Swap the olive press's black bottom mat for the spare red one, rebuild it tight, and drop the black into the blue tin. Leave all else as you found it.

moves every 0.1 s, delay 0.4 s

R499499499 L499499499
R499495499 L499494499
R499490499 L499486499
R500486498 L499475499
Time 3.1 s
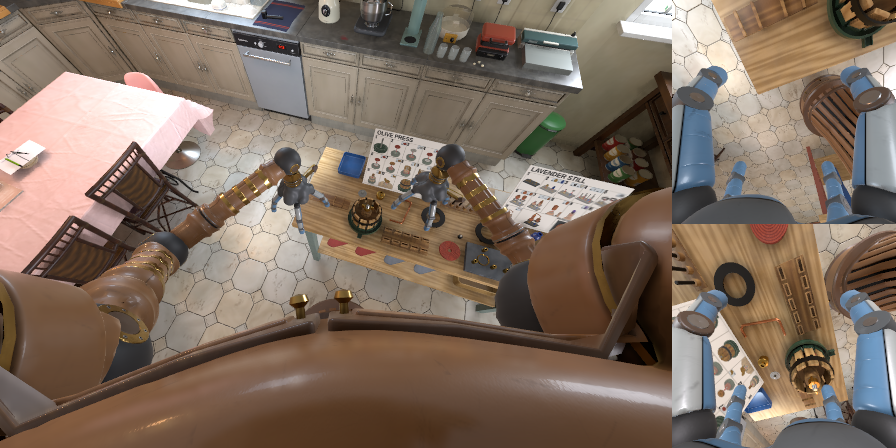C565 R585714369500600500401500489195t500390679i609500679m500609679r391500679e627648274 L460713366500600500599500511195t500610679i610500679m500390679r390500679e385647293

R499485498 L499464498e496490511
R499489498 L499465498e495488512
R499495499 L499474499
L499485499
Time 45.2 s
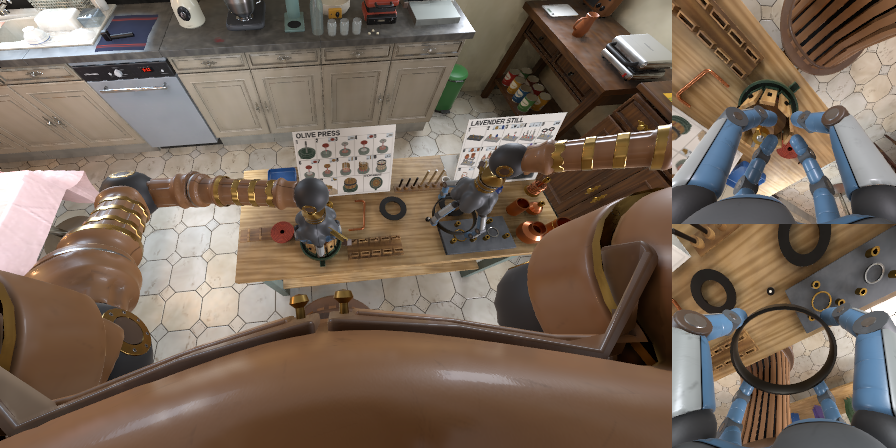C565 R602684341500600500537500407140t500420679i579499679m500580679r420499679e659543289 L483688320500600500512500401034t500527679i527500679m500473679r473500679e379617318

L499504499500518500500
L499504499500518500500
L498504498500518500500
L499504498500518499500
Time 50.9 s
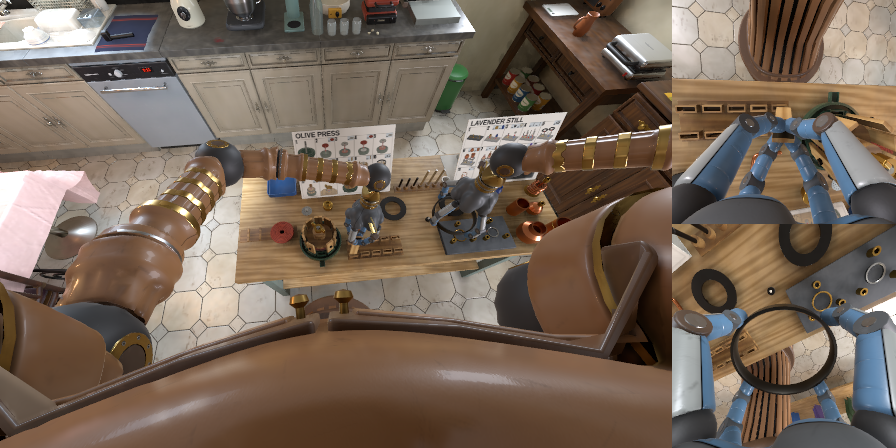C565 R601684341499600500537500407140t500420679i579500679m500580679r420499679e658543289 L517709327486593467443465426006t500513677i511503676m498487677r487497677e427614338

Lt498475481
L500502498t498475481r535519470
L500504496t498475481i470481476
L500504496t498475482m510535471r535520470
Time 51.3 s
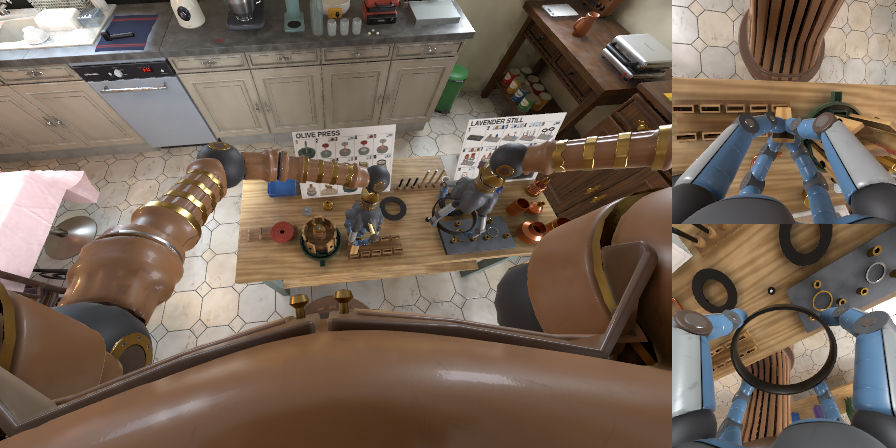C565 R601684341499600500537500407140t500420679i579500679m500580679r420499679e659543289 L517710327486594467443466426006t500513677i511503676m498487677r487498677e428615337

L499503499t498474482i470480476
L500502501t498474482
L502501503t498474481r535521470
L503500503t498474481i470479476
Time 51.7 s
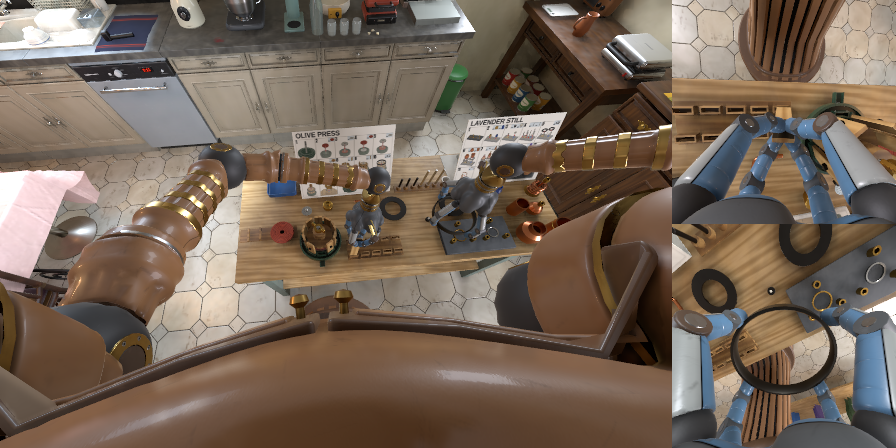C565 R601684341499600500537500407140t500420679i579500679m500580679r420499679e659543289 L518712327486594467443466426006t500513676i511503676m498487677r487498677e428615337

L502500502501500498500t498474481
L495500499504500492500t498474481m511535471
L488500495507500486500t498474481
L488500490511500488500t498474482e462501494
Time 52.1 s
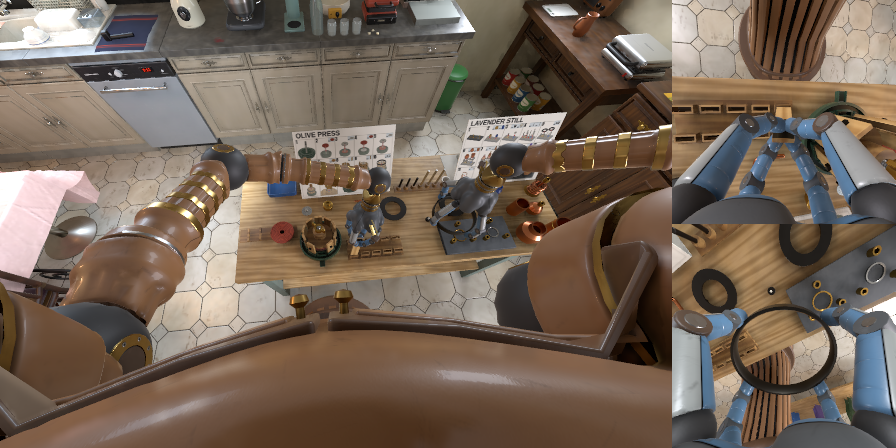C565 R601684341499600500537500407140t500420679i579500679m500580679r420499679e659543289 L519713328486593467443466426007t500514677i511503676m498487677r487498677e429616337

R498498498500500499500 L493499485515500494500t498474482
L497500484517500498500t498474481
R501499499 L500501485516499500500t498474481
L500501490510499501500t497474481m512536471
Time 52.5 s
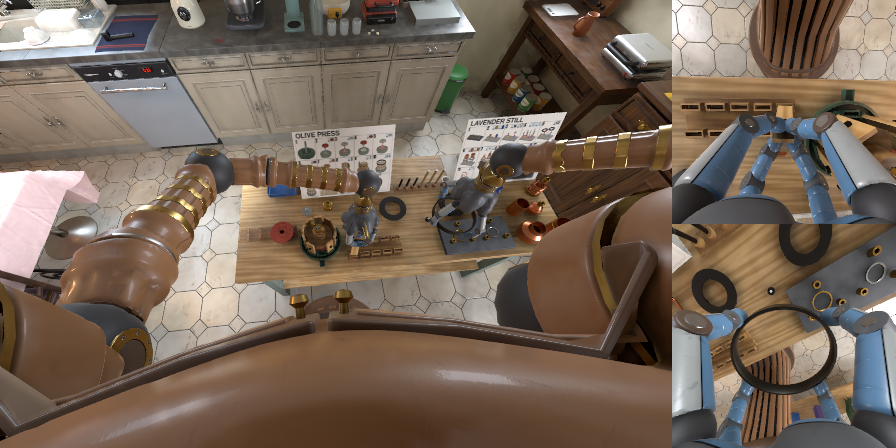C565 R601684341499600500537500407140t500420679i579500679m500580679r420499679e658543289 L516713327498596474439478424007t500513677i511503676m498487677r487498677e420617335

Lt497474481
Lt497474481
Lt497474481
L499499498t497474481
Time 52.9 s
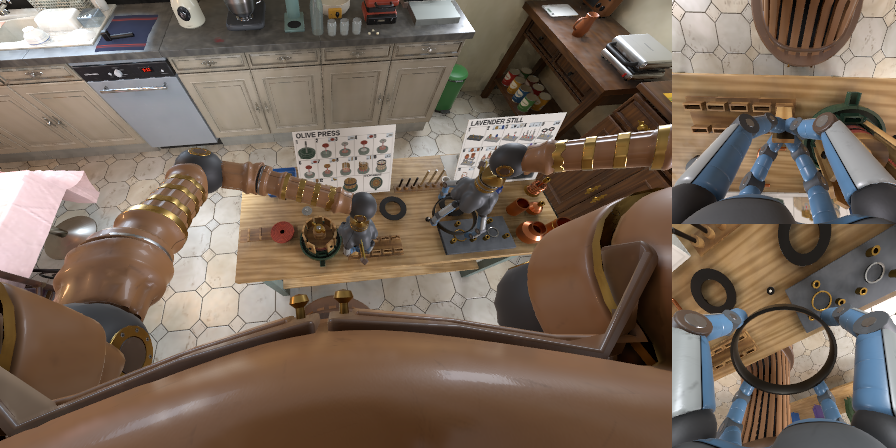C565 R601684341500600500537500407140t500420679i579500679m500580679r420499679e659543289 L516714322501600496439497421007t500514677i511503676m498487677r487498677e415616335

L499501496502500500500t497474481m513536471
L499504495503500500500t497474481
L499505496502500500500t497474481m513536470
L499504498t498480486i475486482m506530478r530514477
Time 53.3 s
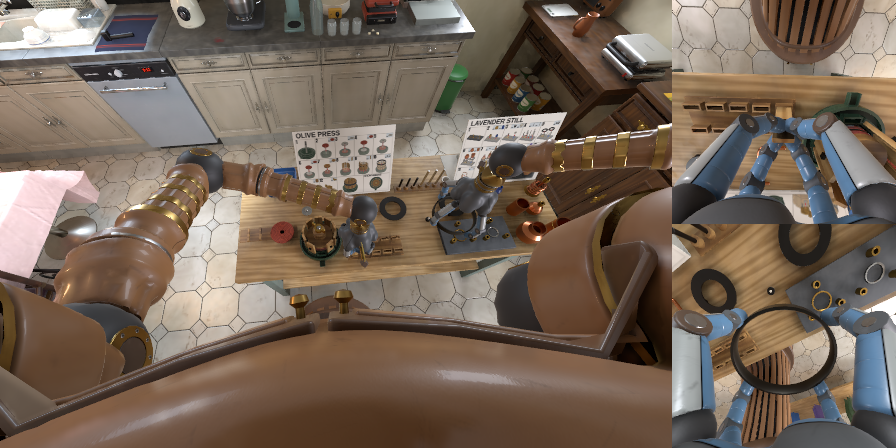C565 R601684341500600500537500407140t500420679i579500679m500580679r420499679e659543289 L516714321500600497439498421007t500514677i511503676m498487677r487498677e415617334

Lt499493496i492496495m504510494r510504494
Lt500501500i501500500m500499500r499500500
Lt500501500
L499501499t500501500i502499500m501499500r499501500
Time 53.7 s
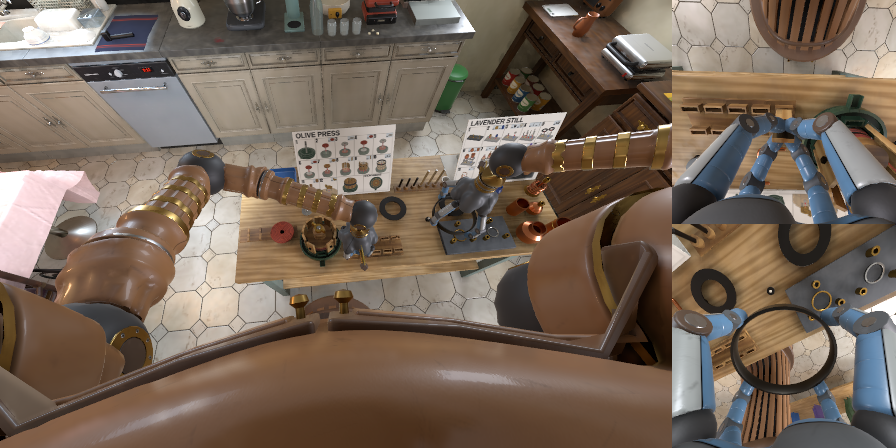C565 R601684341500600500537500407140t500420679i579500679m500580679r420499679e658543289 L516715321500600500439500421007t500514677i511503676m498487677r487498677e416618334

Lt500502499i502499499m501499499r499501499
Lt500506500i508498501m501494500r494502500
Lt500509500i511497502m502491500r492503500
Ri465504495m498465496r536504495 Lt500508501i513496503m502491501r492503501
Lt500503501i513496504m502495501r495501501
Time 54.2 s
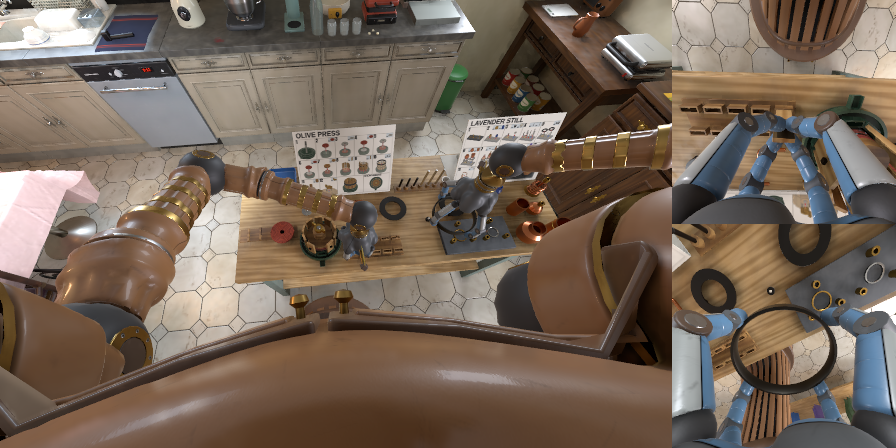C565 R601684341500600500537500407140t500420679i579500679m500580679r420499679e659543289 L516716321500600500439500421012t500516677i513504676m497485678r484497678e416618334

Lt500500501i505498502r498500501
Lt500499501i499500501m500500501
Lr500500501
hold
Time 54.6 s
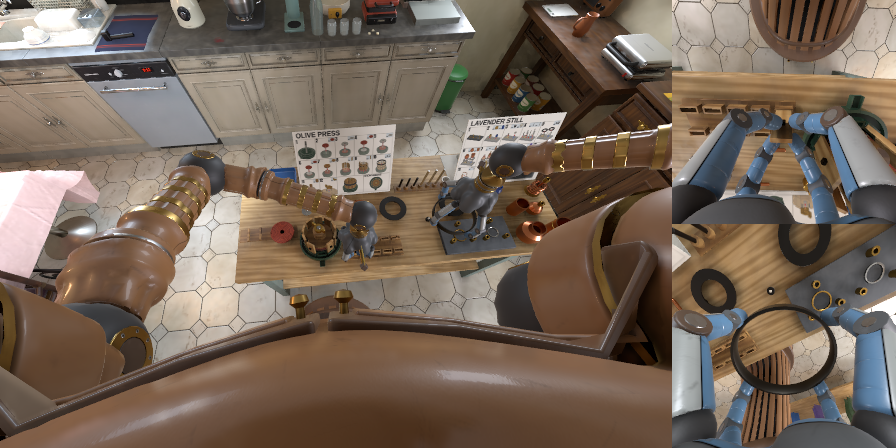C565 R601684341500600500537500407140t500420679i579500679m500580679r420499679e659543289 L516716321500600500439500421028t500525677i522501677m499477678r477500677e416618334

hold
L499492499
L498484499501499500500t500502500i502500500m500498500r498500500e500491505
L495476499501495500500e496489505
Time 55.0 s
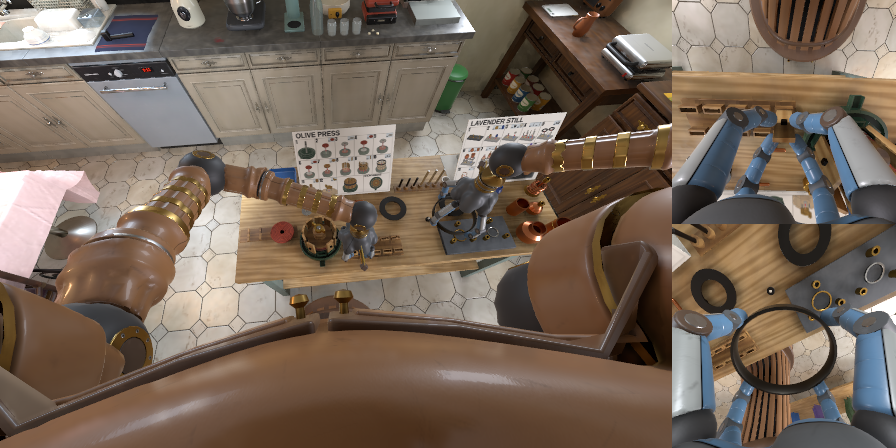C565 R601684341500600500537500407140t500420679i579500679m500580679r420499679e659543289 L516716321500600500439500421030t500525679i526500679m500475679r475500679e416618334

L491472499500492500500e490490503
L484474501499488500500
L477479502500484500500
L474482502500482500500
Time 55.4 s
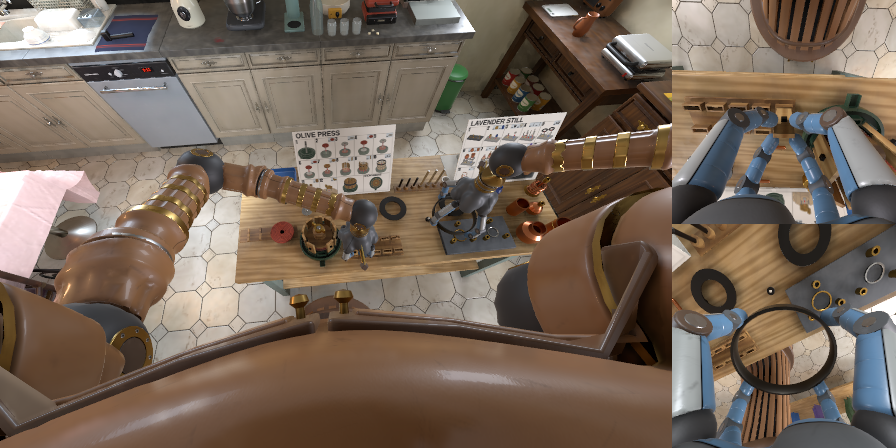C565 R601684341500600500537500407140t500420679i579500679m500580679r420499679e659543289 L515713321500600501440501420030t500525679i525500679m500475679r475500679e415616335

L473484502500482500500
L472487502500483501500e474498491
L472491502500483501500e474498490
L474500503500484501500e476503488
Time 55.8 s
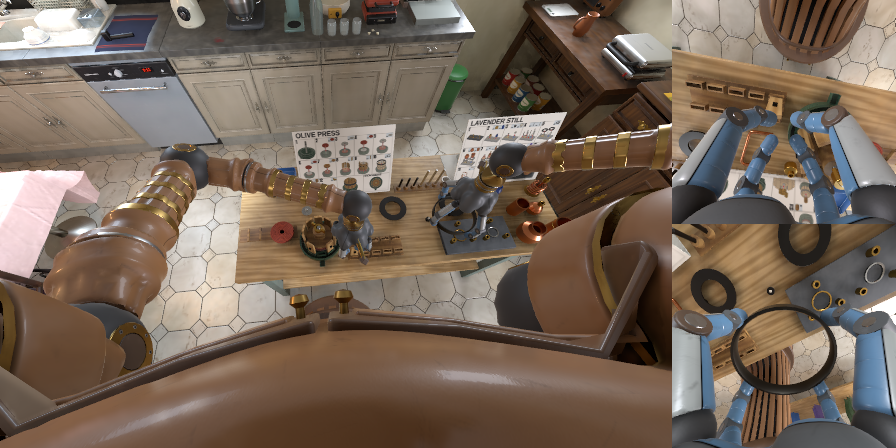C565 R601684341500600500537500407140t500420679i579500679m500580679r420499679e658543289 L509702321500600501455501411033t500527679i527500679m500473679r473500679e407613334

L479511502500487500500e481509486
L487522501500492500500e491511489
L494529500500496500500
L499524499
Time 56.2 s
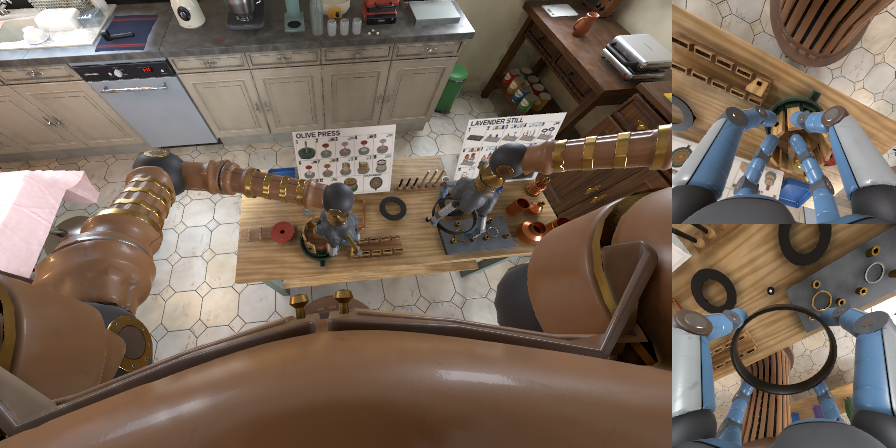C565 R601684341500600500537500407140t500420679i579500679m500580679r420499679e659543289 L497696323500600501481501402033t500527679i527500679m500473679r473500679e394613329

L500515498
L499507499
L498502499500500500500
hold
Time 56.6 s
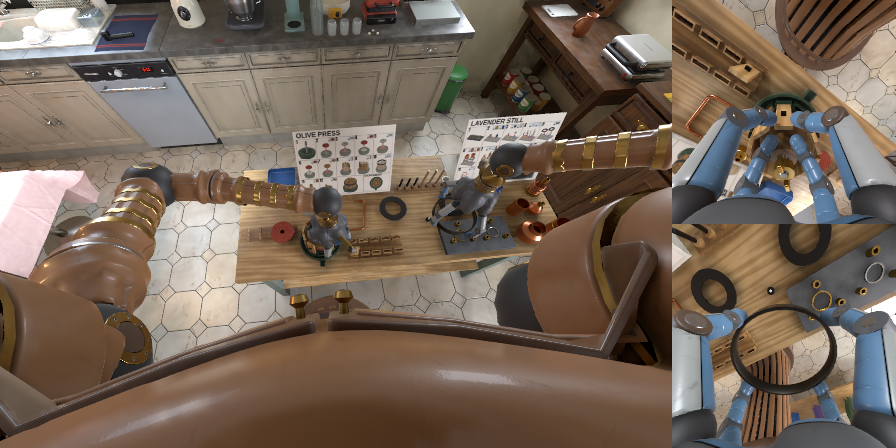C565 R602684341500600500537500407140t500420679i579500679m500580679r420499679e659543289 L491705324500600501495501400033t500527679i527500679m500473679r473500679e389618324

Rm500465496r536505495
Lt500497500i497500500m500503500r503500500
Lt500495500i494500500m500505500r505500500
Lt500495500m500505500r505500500
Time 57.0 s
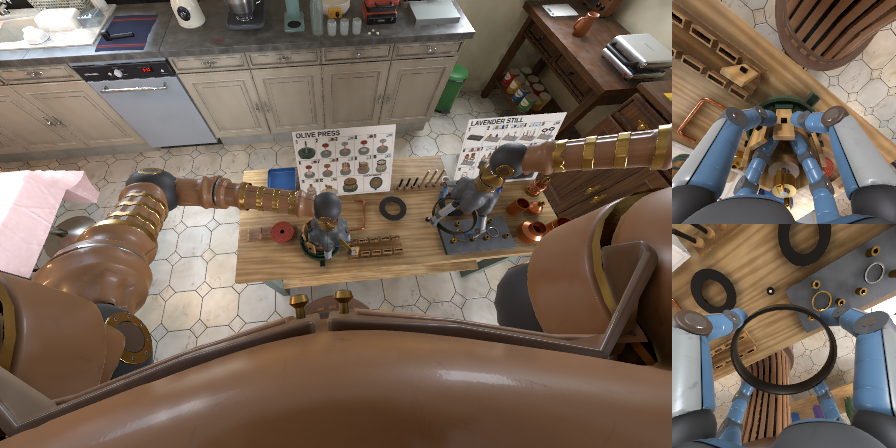C565 R601684341500600500537500407140t500420679i579500679m500580679r420499679e659543289 L491709324500600500495500400033t500527679i527500679m500473679r473500679e389620323

Lt500495500i494500500m500506500r506500500
Lt500495500i494500500m500506500r506500500
Lt500495500i494500500m500506500r506500500
Lt500495500i494500499m500506499r506500499
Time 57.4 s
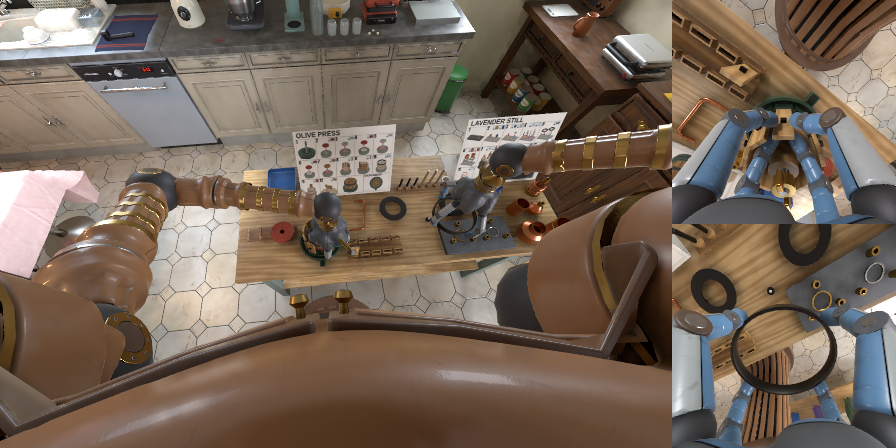C565 R601684341500600500537500407140t500420679i579500679m500580679r420500679e659543289 L491709324500600500495500400027t500523679i524500679m500476679r476500679e389620323

Lt500499500i497500499m500502499r502500499
Lt500490494i483500490m501517490r517501490
Lt500479486i469499478m501531478r531501478
Lt500472480i461498469m502539469r539502469
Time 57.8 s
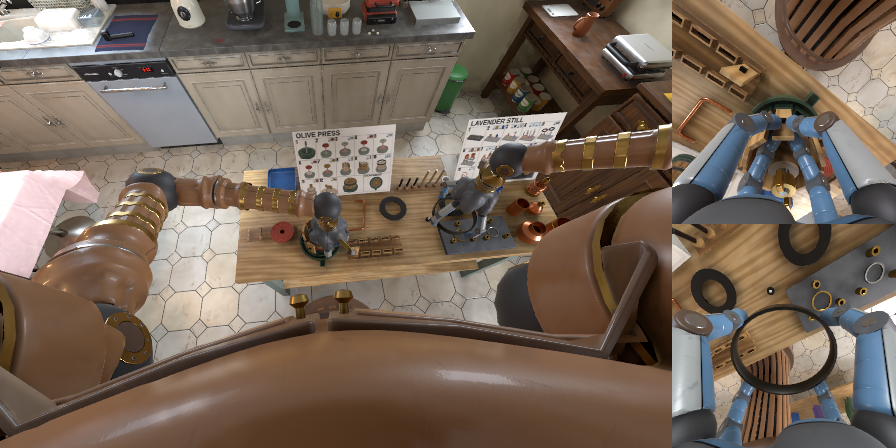C565 R601684341500600500537500407140t500420679i579500679m500580679r420500679e659543289 L491709324500600500495500400016t500518679i518500680m499482680r482499680e389620323

Lt500474481i467495473m504536471r536504471
Lt500475482i468494475m504535472r536505472
hold
Li468493475r535506472
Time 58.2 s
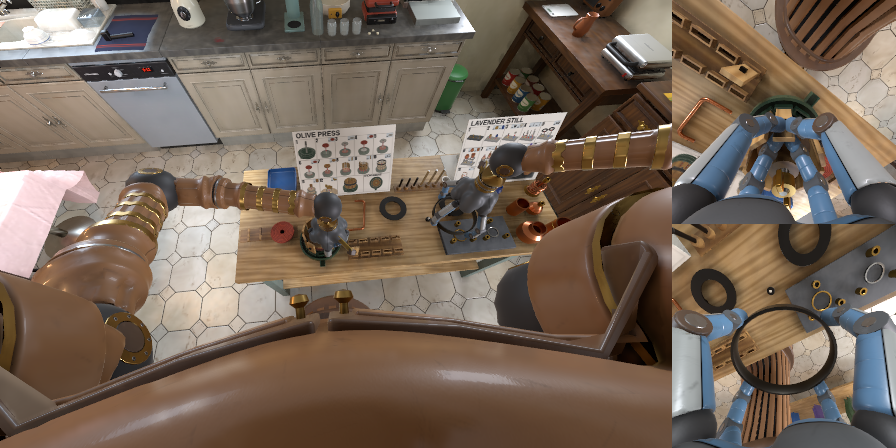C565 R601684341500600500537500407140t500420679i579500679m500580679r420500679e659543289 L491709324500600500495500400007t500514677i511503676m497487677r487497677e389620323

L499498499
L499494499
L499487499i469492475m505535472r535507472
L500476499e500489507
L500466498i469491475r535508472e500484510
L500456498499502501500e501480512
L503449500498504501500t499475482i469490476r535509472e505478514
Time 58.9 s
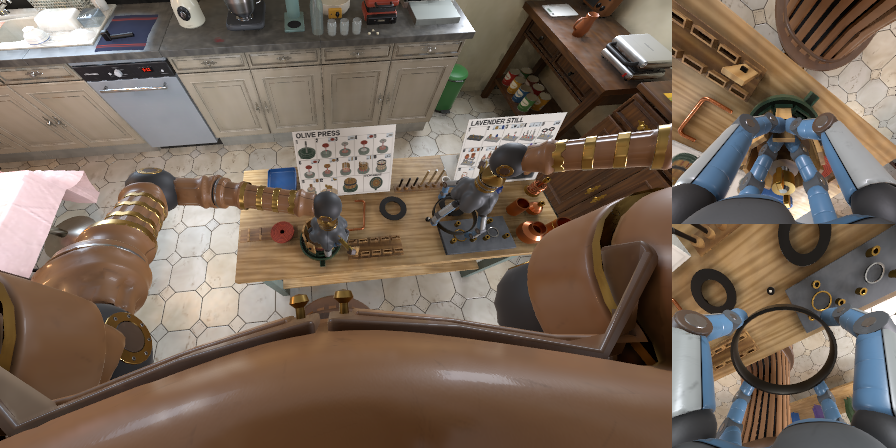C565 R601684341500600500537500407140t500420679i579500679m500580679r420500679e659543289 L491708324500600500495500400007t500513677i511503676m497487677r487497677e389620323

L511449501495508502500e516476520
L520454502492512503500t499475482i469489476r535510472e529476525
L534464505491514503500e543480527
L545477507490515502500e555487524
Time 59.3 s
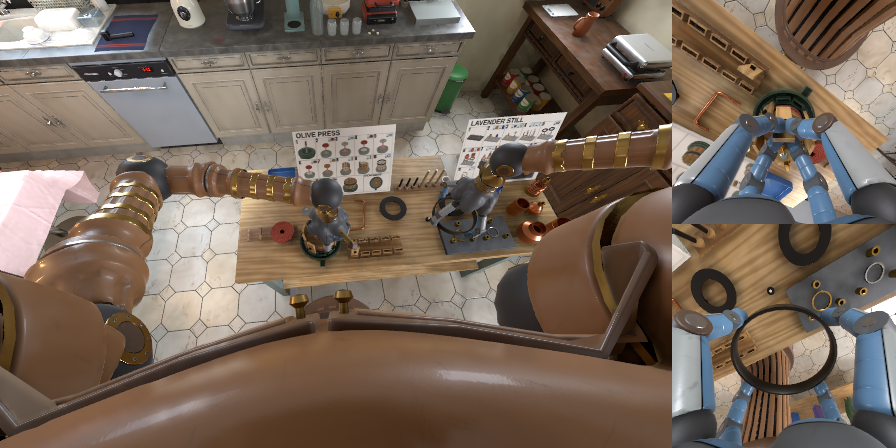C565 R602684341500600500537500407140t500420679i579500679m500580679r420500679e659543289 L492691324500600500493500400007t500513677i511503676m498487677r487497677e388614326

L551493507490516502500t499475482i469488476m506535473r536511472e560495519
L550507507490515501500e560500513
L544522505490515500500t499475482i469487476r536512472
L536534505490514499500t499475481i469486476m506535472r536513471
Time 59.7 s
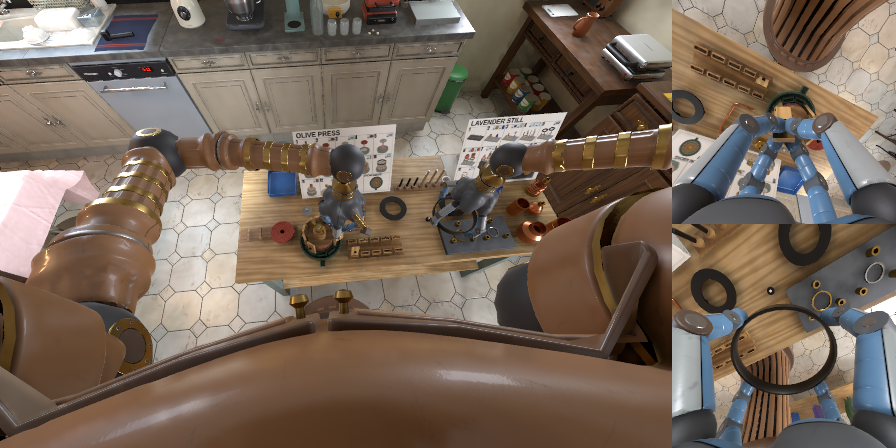C565 R602683341500600500537500407140t500420679i579500679m500580679r420500679e659543289 L503673325495599489475488404007t500513677i511503676m498487677r487497677e399603336

L524544503491512498500t499475481
L512551502494510498500t499475482m507535472e525522491
L504553500497506499500t499475482i469485476r536514471e516521490
L500550499t499475482e510521490
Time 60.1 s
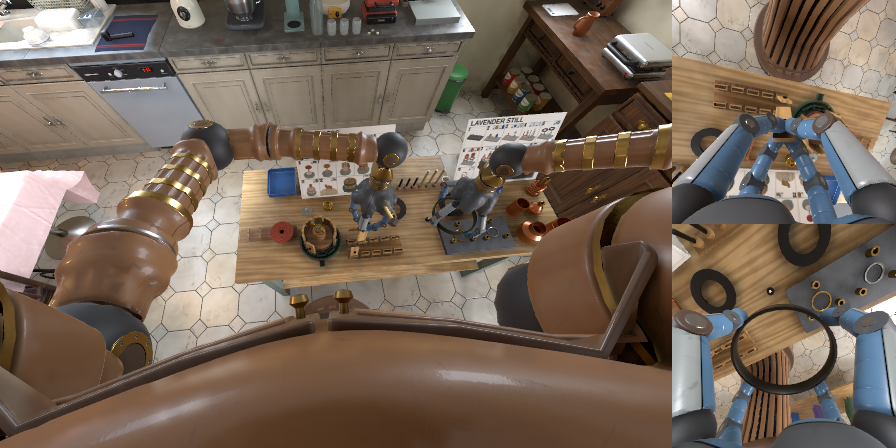C565 R601684341500600500537500407140t500420679i579500679m500580679r420500679e658543289 L523678328489596475454472416007t500513677i511503676m498487677r487497677e424603342

L498538499t498475482i469484476r536515471e505517492
L498524499t498475482e503510494
L498511500t498475482r536516471
L499503499501500499500t498475482i470483476
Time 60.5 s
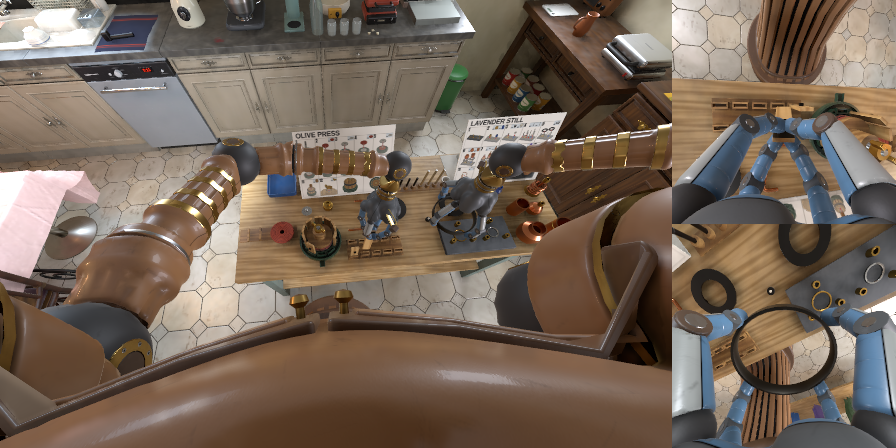C565 R601684341500600500537500407140t500420679i579500679m500580679r420500679e658543289 L529700329486593467444465425007t500513677i511503676m498487677r487497677e437613338

Ri465504495m498464496 L499500499t498475482m508535472
Lt498475482i470482476r536517471
Lt498475482
Lt498475481r536517470
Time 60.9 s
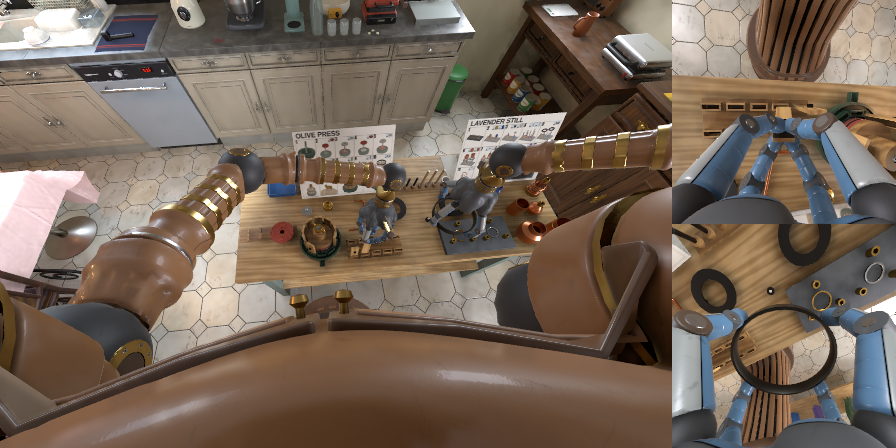C565 R601684341500600500537500407140t500420679i579500679m500580679r420500679e658543289 L529710329486594467444466425007t500513677i511503676m498487677r487497677e439618336

L499501498t498475481i470481476r536518470
L499503496t498475481
L499505496t498475481i470480476m509536472
L499505497t498475482r536519470
L500503499t498475482
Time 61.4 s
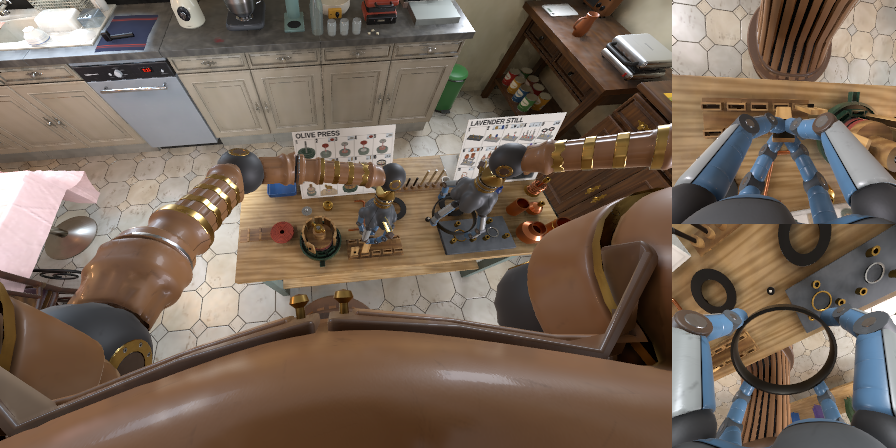C565 R601684341500600500537500407140t500420679i579500679m500580679r420500679e658543289 L529710329487594468444466425007t500513677i511503676m498487677r487497677e438618336

L502501502t498475482i470479476
L503500503t498475481r536520470
L502500503t498475482
L498500501502500496500t498475481
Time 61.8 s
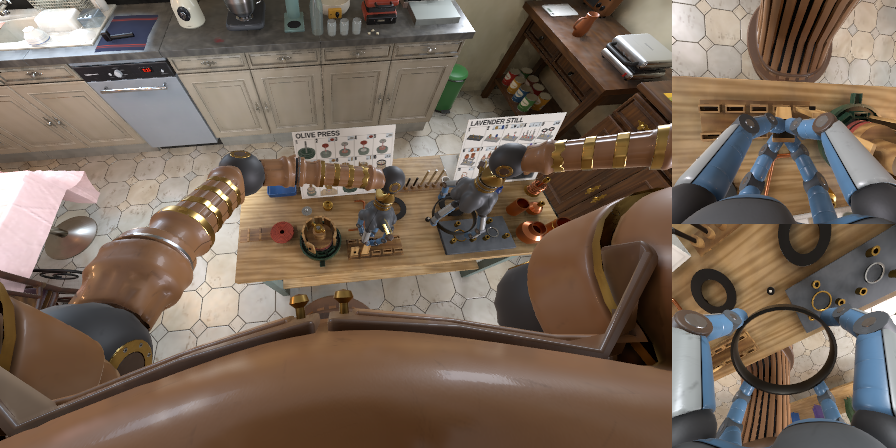C565 R601684341500600500537500407140t500420679i579500679m500580679r420500679e658543289 L529712328487594468444466425007t500513677i511503676m498487677r487497677e438619335

L491500497505500488500t497475481m510536471r536521469
L488499492509500486500t497475481e456506496
L490499487513501491500t497475481e470501498
L495499484516500497500t497475481e488498500
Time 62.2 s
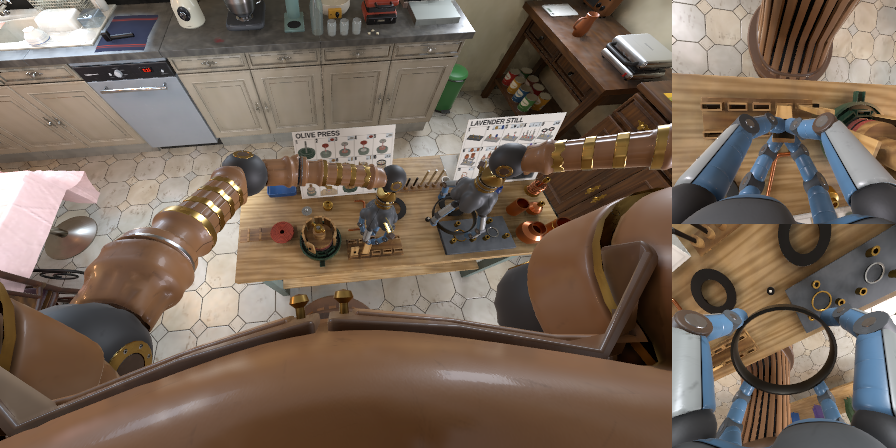C565 R601684341500600500537500407140t500420679i579500679m500580679r420500679e658543289 L530713330487594468443466425007t500513676i511503676m498487677r487497677e440619335

L499501483517499500500t497475481e500498501
L500501487513499501500t497475481m511536471e505498502
L500500493t497475481
Lt497475481
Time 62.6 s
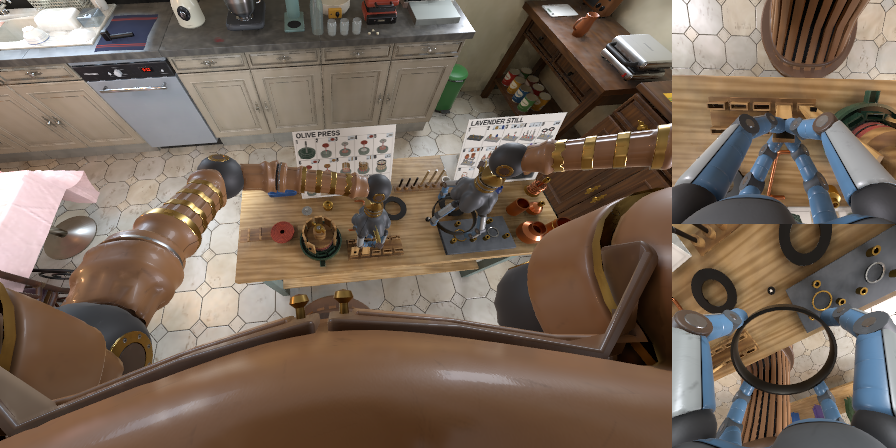C565 R601683341500600500537500407140t500420679i579500679m500580679r420500679e659543289 L527713326501598482439486422007t500513676i511503676m498487677r487498677e426621334

Lt497475481
Lt497475481
L499501497501500500500t497475481
L499503495503499500500t497475481
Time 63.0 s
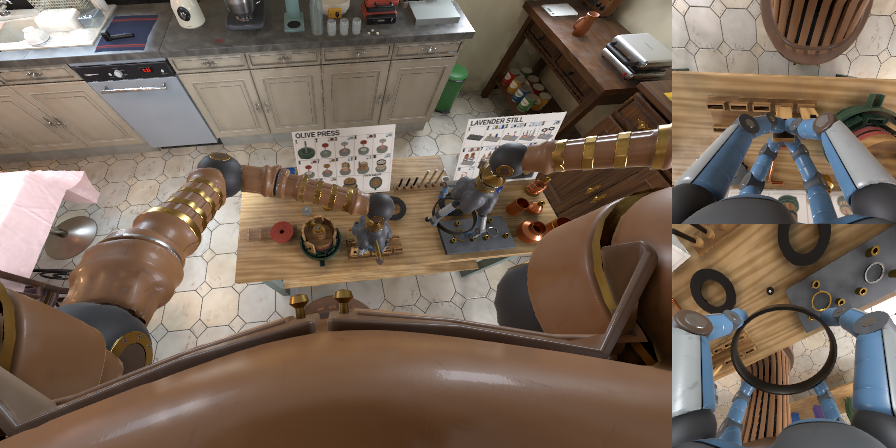C565 R601684341500600500537500407140t500420679i579500679m500580679r420500679e658543289 L527713323500600497440498420007t500513676i511503676m498487677r487498677e425620334

L499505495504499500500t497475481
L499505497t497475481
L498504499500500500500t498486491i482493488m504520487r522507485
Lt500499500i499500500m500501500r501500500
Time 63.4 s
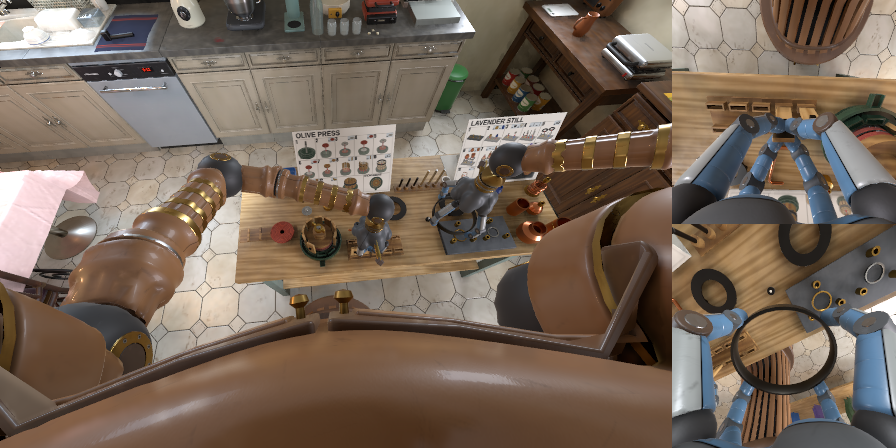C565 R601684341500600500537500407140t500420679i579500679m500580679r420500679e659543289 L527713322500600498440498420007t500513676i511503676m498487677r487498677e426620334

L499500499t500501500i501500500m500499500r499500500
Lt500501500i502499500m500499500r499501500
Lt500502499i502499499m501499499r499501499
Lt500502499i502499500m501498499r498501499
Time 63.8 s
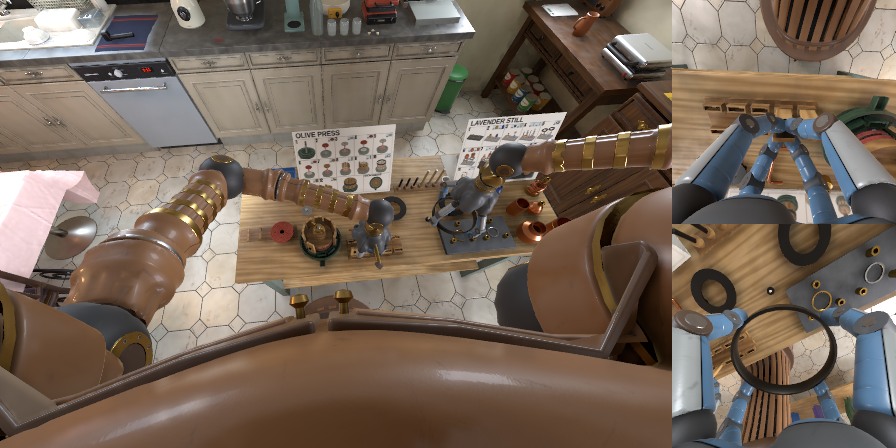C565 R601684341500600500537500407140t500420679i579500679m500580679r420500679e658543289 L527715322500600500440500420007t500514677i511503676m498487677r487497677e426621334

Lt500507500i509498501m502493500r493502500
Lt500509501i512497502m503491501r491503501
Lt500506502i510497502
Li504498501m501496501r497501501
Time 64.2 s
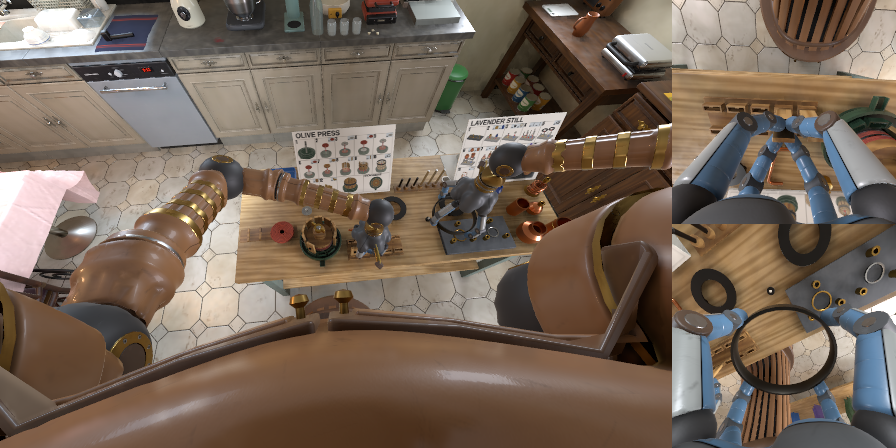C565 R601684341500600500537500407140t500420679i579500679m500580679r420500679e658543289 L527715322500600500440500420013t500517677i514504676m497484677r484497677e426622333

Li501499501m500499501
Rm500464496
hold
hold
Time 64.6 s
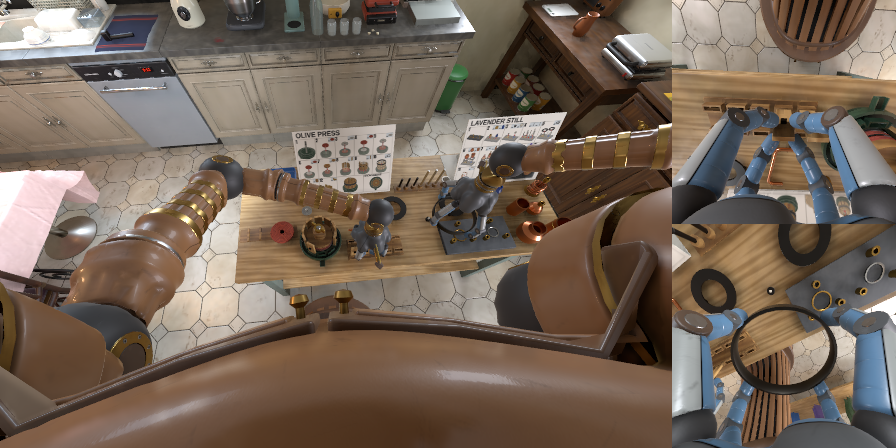C565 R601684341500600500537500407140t500420679i579500679m500580679r420500679e658543289 L527715322500600500440500420030t500525678i525500678m500476678r476499678e426622333

hold
L499498499
L499493499
L498485499
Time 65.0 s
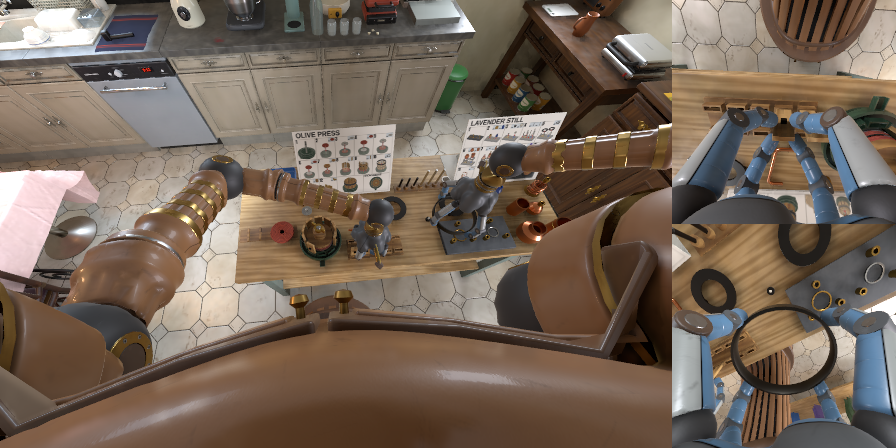C565 R601684341500600500537500407140t500420679i579500679m500580679r420500679e658543289 L527715322500600500440500420030t500525679i525500679m500475679r476499678e426622333

L495473501e496486507
L490463504t500502500i502500500m500498500r498501500e490480510
L479463512500501500500
L468468518
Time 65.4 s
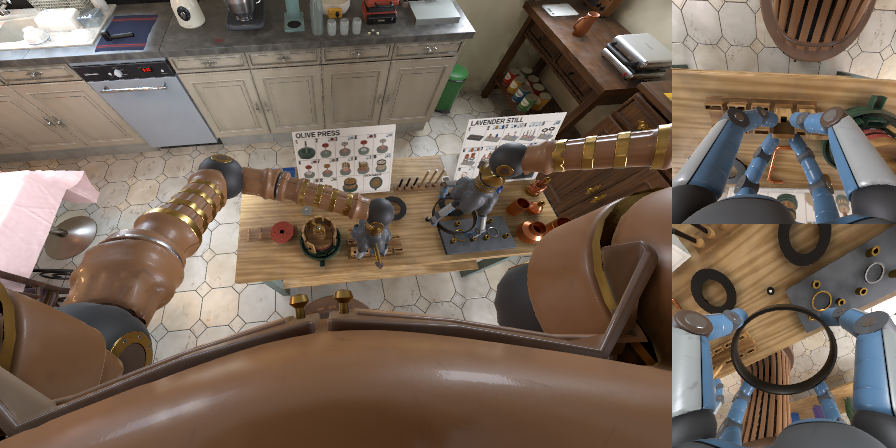C565 R601684341500600500537500407140t500420679i579500679m500580679r420500679e658543289 L527713322500600500440500420030t500525679i525500679m500475679r476499678e426621334

L462473521
L460476523500501501500e463478500
L459479524e463476499
L458482524e462480495
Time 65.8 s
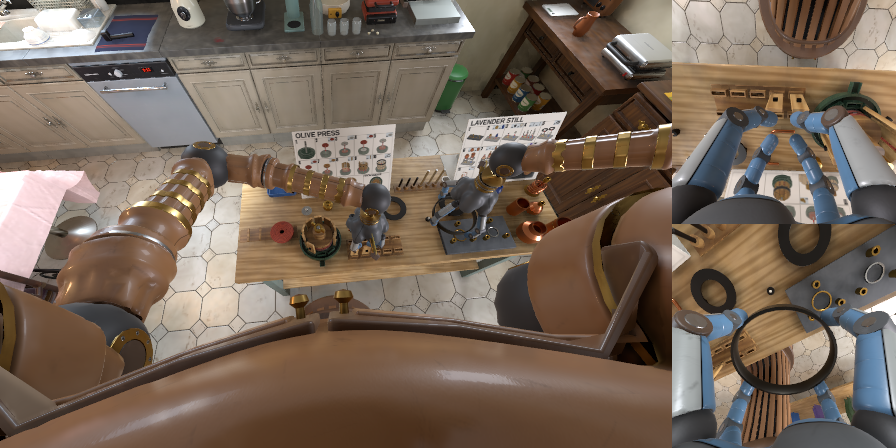C565 R601683341500600500537500407140t500420679i579500679m500580679r420500679e658543289 L520699326501600501440501420033t500527679i527500679m500474679r474500678e419614337

L457486524499501500500e462482492
L457490524
L458499524500501501500
L462510521
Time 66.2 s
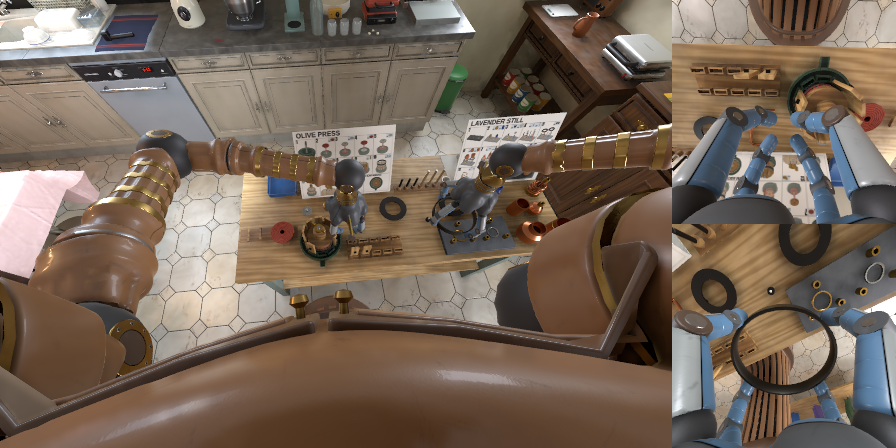C565 R601684341500600500537500407140t500420679i579500679m500580679r420500679e659543289 L503689336500600501439501421034t500527679i527500679m500473679r474500678e402605336

L475527514
L487539507e498516493
L495541502e504516496
L498535499501501500500
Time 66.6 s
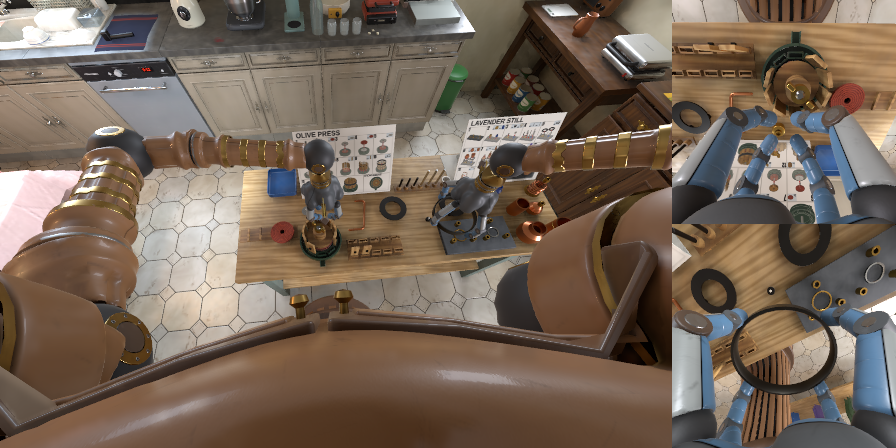C565 R602683341500600500537500407140t500420679i579500679m500580679r420500679e659543289 L485687347500600500437500422034t500527679i527500679m500473679r474500678e385598331

L499525498
L499515498
L499507498
hold
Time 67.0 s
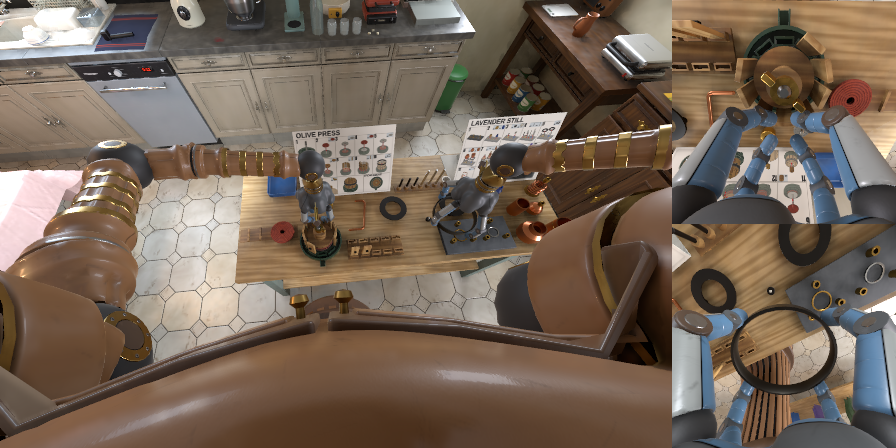C565 R602684341500600500537500407140t500420679i579500679m500580679r420500679e659543289 L480703351500600500437499422034t500527679i527500679m500473679r474500678e382604327

hold
L499499499t500497500i497500500m500503500r502500500
Lt500495500i495500500m500505500r504500500
Li495500500m500505500
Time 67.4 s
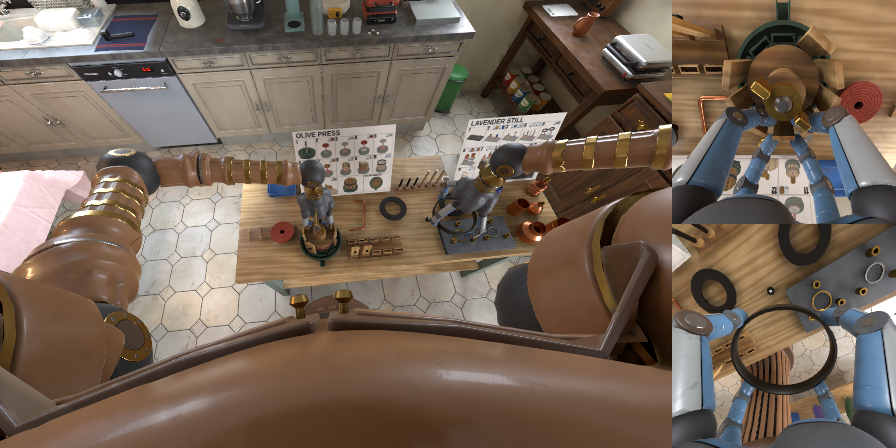C565 R602684341500600500537500407140t500420679i579500679m500580679r420500679e659543289 L480709350500600500437500423034t500527679i527500679m500473679r474500678e383608326

Lt500495500i494500500m500505500r504500500
Lt500495500i494500500m500505500r504500500
Lt500495500i494500500m500505500r504500500
Lt500495500i494500499m500506499r505500500
Lt500495500i494500499m500506499r505500500
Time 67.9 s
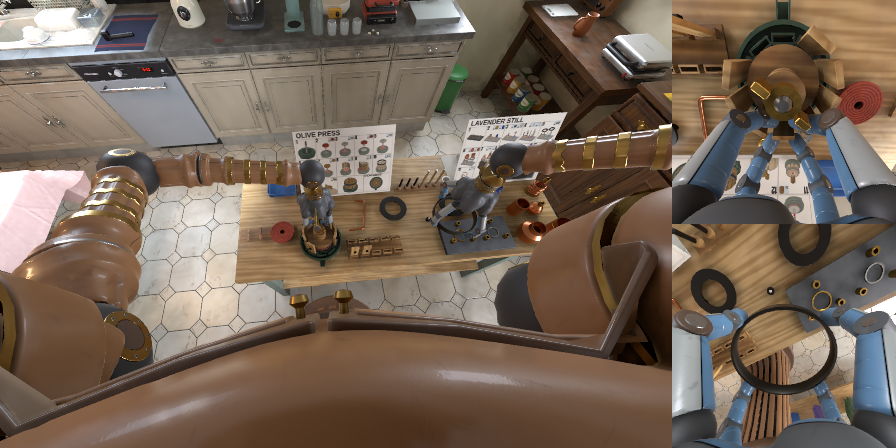C565 R602684341500600500537500407140t500420679i579500679m500580679r420500679e659543289 L479709350500600500437500423025t500522679i523500679m500478679r477500679e383608326

Lt500495498i492500496m500508496r507500497
Lt500485490i477499485m501523485r522500485
Lt500476482i465499473m502536473r535501473
Lt500474480i464497471m504537470r536503471
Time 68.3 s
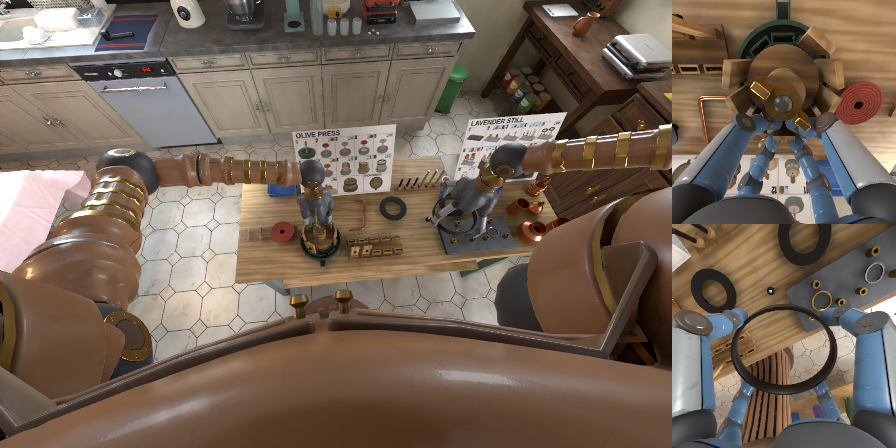C565 R602684341500600500537500407140t500420679i579500679m500580679r420500679e659543289 L479709350500600500437500423015t500517679i517500679m500482679r481500679e383608326

Lt500476482i467496474m505536472r534505474
Li468495475r533506475
Lm506535473
Li468494475r533507475
hold
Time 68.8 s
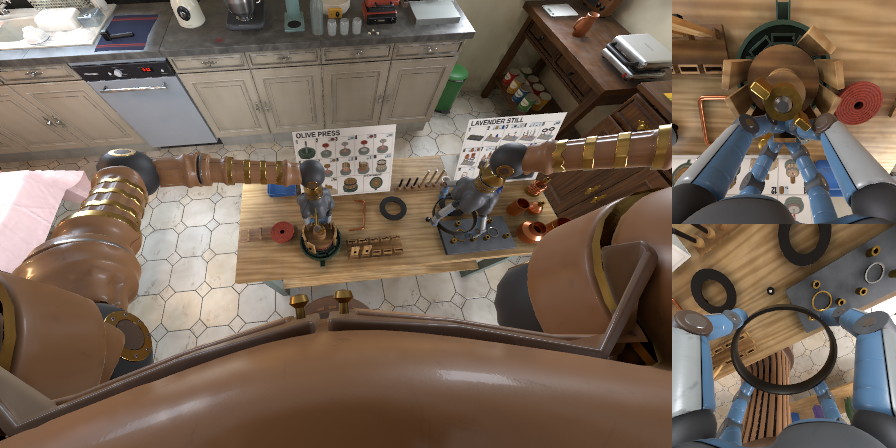C565 R602684341500600500537500407140t500420679i579500679m500580679r420500679e659543289 L479709350500600500437500422006t500513677i511503676m497487677r486497676e383608326

L499498499
L499495499
Ri466505495m498464496r536504495 L499490499i468493475m507535472r533509474
L499481499
L499471499e497485505
L499461499i468491475m508535472r533510474e497479507
L500454499e495476507
L500451498498500501500e498476508
